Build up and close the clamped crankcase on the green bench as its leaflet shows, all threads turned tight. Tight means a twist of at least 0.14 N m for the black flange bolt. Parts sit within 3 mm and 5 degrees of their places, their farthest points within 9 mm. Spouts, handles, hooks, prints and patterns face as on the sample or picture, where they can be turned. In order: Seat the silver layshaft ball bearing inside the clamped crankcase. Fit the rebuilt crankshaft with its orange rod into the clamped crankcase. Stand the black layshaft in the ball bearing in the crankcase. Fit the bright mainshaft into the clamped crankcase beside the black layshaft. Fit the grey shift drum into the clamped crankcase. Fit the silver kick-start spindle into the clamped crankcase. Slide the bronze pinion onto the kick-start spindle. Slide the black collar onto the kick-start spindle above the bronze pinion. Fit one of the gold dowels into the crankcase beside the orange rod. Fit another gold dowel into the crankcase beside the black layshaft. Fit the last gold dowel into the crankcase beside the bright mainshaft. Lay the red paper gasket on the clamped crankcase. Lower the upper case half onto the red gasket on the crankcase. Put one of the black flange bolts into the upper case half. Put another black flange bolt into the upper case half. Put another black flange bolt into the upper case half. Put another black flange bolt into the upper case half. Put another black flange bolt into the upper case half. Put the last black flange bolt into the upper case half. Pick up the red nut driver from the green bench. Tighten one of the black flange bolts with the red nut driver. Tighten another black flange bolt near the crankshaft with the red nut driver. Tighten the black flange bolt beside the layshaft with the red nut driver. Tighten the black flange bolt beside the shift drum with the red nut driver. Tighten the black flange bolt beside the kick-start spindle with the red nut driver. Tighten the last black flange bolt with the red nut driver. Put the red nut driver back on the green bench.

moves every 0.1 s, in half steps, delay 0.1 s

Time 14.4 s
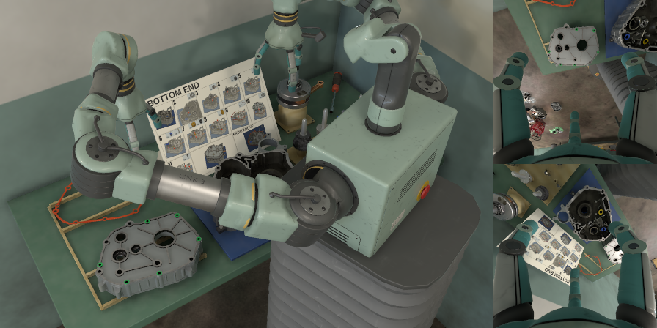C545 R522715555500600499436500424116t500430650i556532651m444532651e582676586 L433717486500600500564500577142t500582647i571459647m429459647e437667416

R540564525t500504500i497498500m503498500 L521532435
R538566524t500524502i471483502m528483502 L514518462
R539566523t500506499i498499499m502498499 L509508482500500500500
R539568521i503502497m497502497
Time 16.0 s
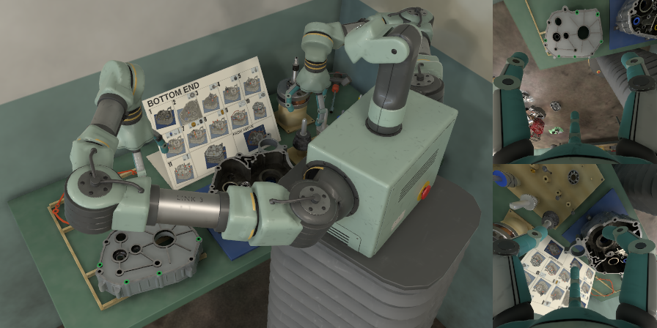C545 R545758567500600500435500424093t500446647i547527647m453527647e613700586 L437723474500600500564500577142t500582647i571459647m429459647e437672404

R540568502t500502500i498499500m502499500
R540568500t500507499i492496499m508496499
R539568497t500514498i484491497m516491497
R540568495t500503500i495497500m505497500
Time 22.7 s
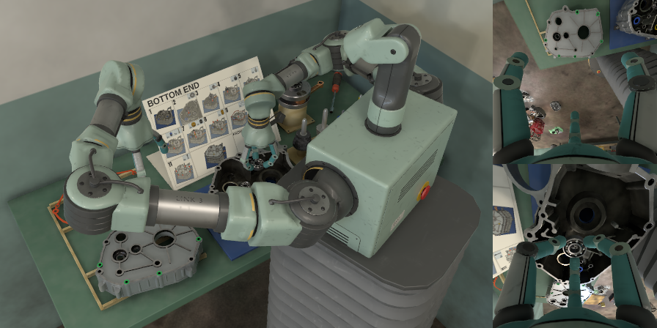C545 R502785539501600500530500405033t500476647i520512646m477513646e557714577 L437723474500600500564500577142t500582647i571459647m429459647e437672403

R409554452499464502500
R441554468500476500500
R470544483
R489528494
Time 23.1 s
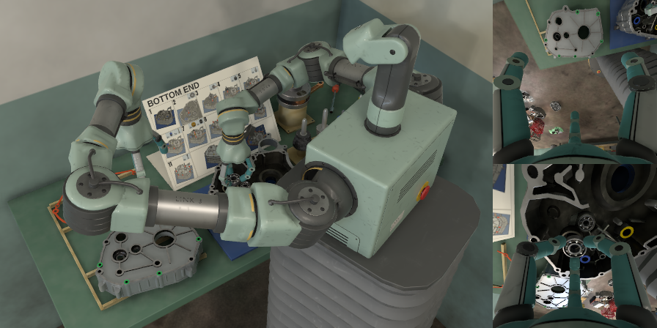C545 R488792532501600500546499411033t500476647i520512646m477513646e546718570 L437723474500600500564500577142t500582647i571459647m429459647e437672403

R501516498
hold
R503502499499500502500
hold
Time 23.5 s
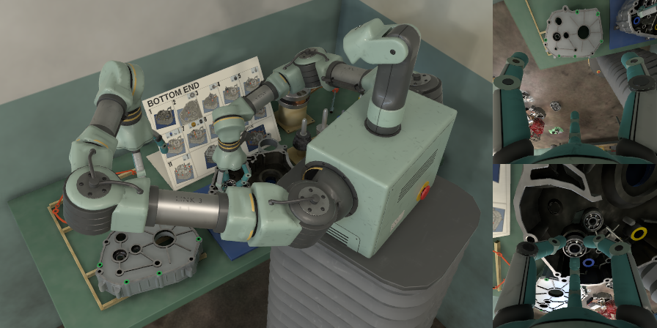C545 R487796531500600500548500412033t500476647i520512646m477513646e545720568 L437723474500600500564500577142t500582647i571459647m429459647e437672403

hold
hold
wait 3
R506496502
hold
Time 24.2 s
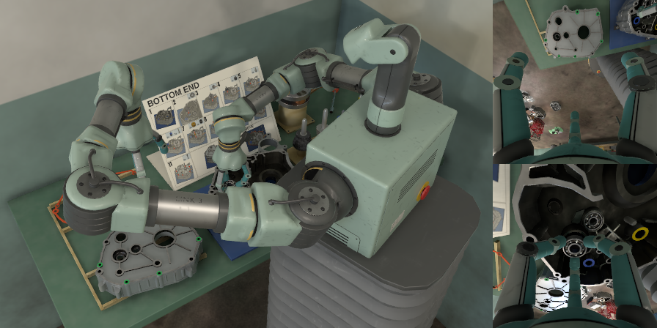C545 R487796531500600500548500413033t500476647i520512646m477513646e545720568 L437723474500600500564500577142t500582647i571459647m429459647e437672403

hold
hold
hold
R506498502i488491494
R507500505502500501500
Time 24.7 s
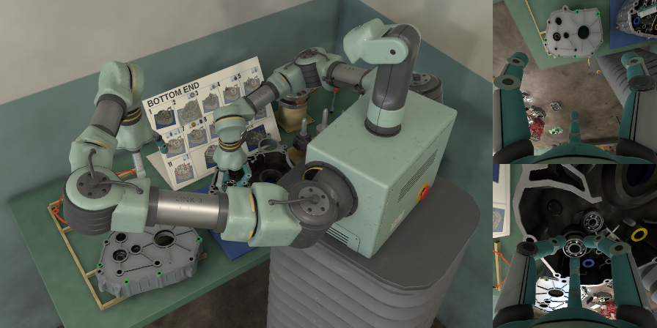C545 R487796531500600500548500412033t500476647i520512646m477513646e545720568 L437723474500600500564500577142t500582647i571459647m429459647e437672403

hold
hold
hold
hold
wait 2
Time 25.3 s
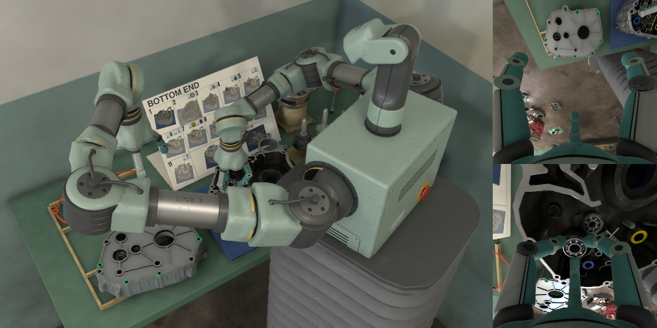C545 R487796532500600501548501412033t500476647i521511646m477513646e546720568 L437723474500600500564500577142t500582647i571459647m429459647e437672403

hold
R501498498
R499498497
hold
R501498498
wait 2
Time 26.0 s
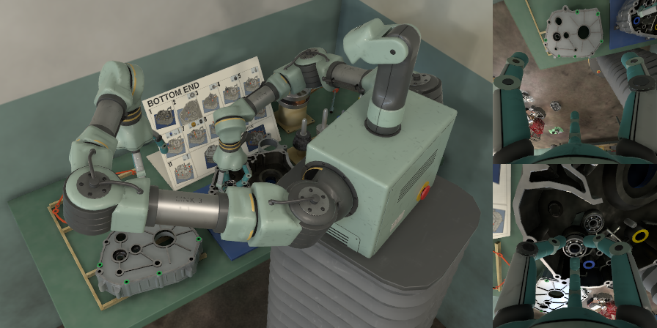C545 R487796531500600501548501413033t500476647i521511646m477513646e545720568 L437723474500600500564500577142t500582647i571459647m429459647e437672403

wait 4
Rt500511495i487492494m513491494
hold
R504498501499498502500
R504500501499494502500
R504500501499486502500
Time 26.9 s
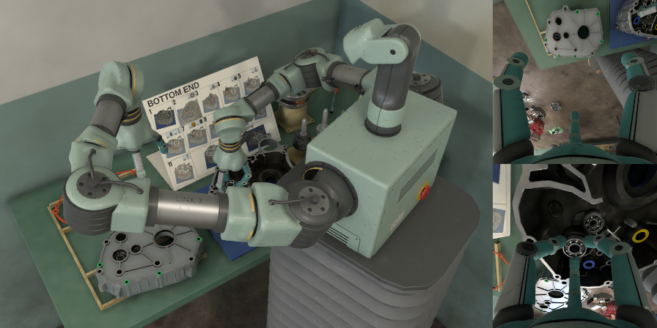C545 R487796531499600500549501413033t500476646i520512646m477512646e545721568 L437723474500600500564500577142t500582647i571459647m429459647e437672403

R503500499500480500500
R503500499500474500500
R503500499500472500500
R503502499500470500500
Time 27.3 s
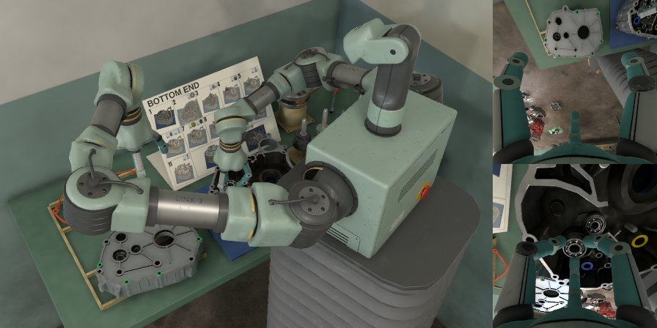C545 R487797531499600500556501417033t500476646i520512646m477512646e545720568 L437723474500600500564500577142t500582647i571459647m429459647e437672403

R503502499500472500500
R503502499500476500500
R502502501502484501500
hold
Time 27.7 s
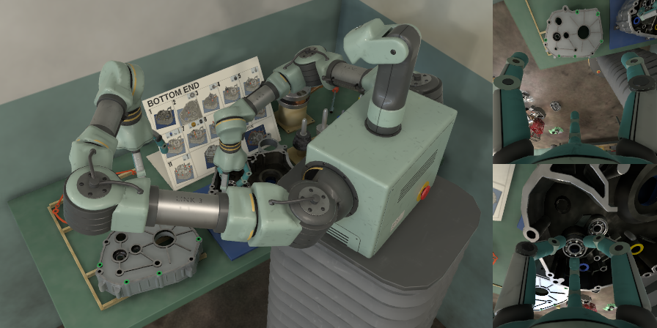C545 R487797531499600500569501428033t500476646i520512646m477512646e545719568 L437723474500600500564500577142t500582647i571459647m429459647e437672403

hold
hold
hold
R502498501
hold
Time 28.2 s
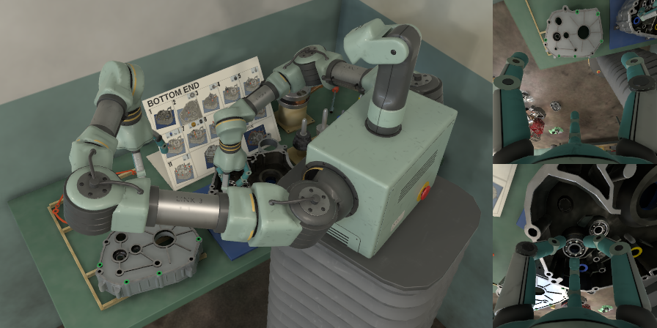C545 R487797531499600501571501429033t500476646i521512646m477512646e544719568 L437723474500600500564500577142t500582647i571459647m429459647e437672404

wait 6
Rt500508497i491494496m509494496
Rt500502499i497498499m503498499
Rt500499500i501500500m499500500
Rt500498500i502501500m498501500
Rt500497500i503502500m497501500
Rt500496500i504502500m496502500
Rt500496500i505503500m497502500
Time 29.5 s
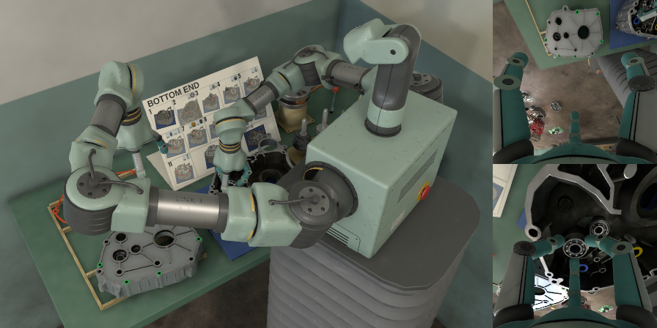C545 R487797532499600501571501429040t500473646i524513647m475514646e544719568 L437723474500600500564500577142t500582647i571459647m429459647e437672403

R504496499t500497500i503502500m499501500
Rm500501500
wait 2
R503494499
R504492499498500499500
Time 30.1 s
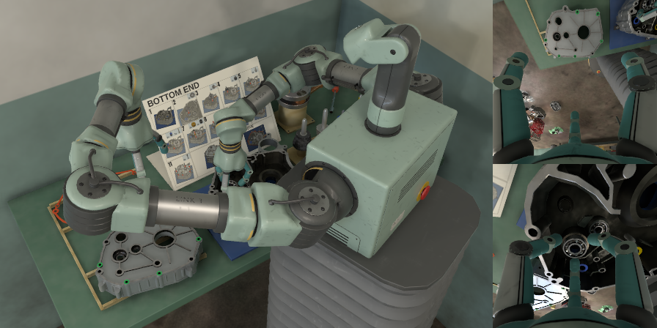C545 R487797531499600501571501429047t500469646i527516647m473516646e544719568 L437723474500600500564500577142t500582647i571459647m429459647e437672403

R504486499
R504484499499500497500
R503482499
R503482499
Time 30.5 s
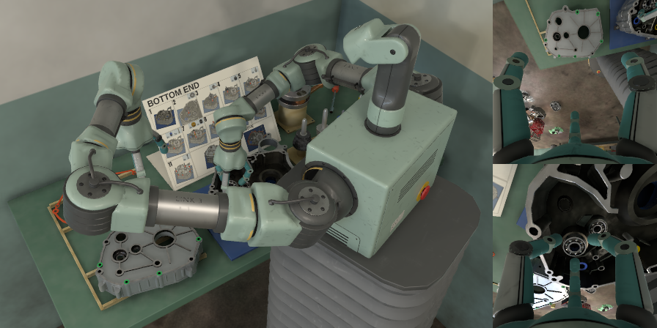C545 R487796531500600500571500429047t500469646i527516647m473516646e544718568 L437723474500600500564500577142t500582647i571459647m429459647e437672403

R503486499
R503490499
hold
hold
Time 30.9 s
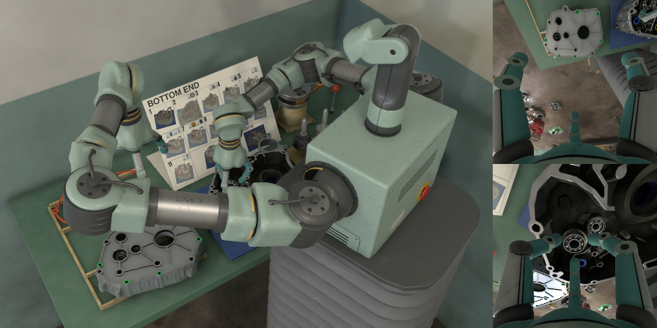C545 R487794531500600500571500429047t500469646i527516647m473516646e544716569 L437723474500600500564500577142t500582647i571459647m429459647e437672403

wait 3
Rt500504500i495497500m504498500
hold
Rt500504500i495497500m504498500
Rt500504500i495497500m504498500
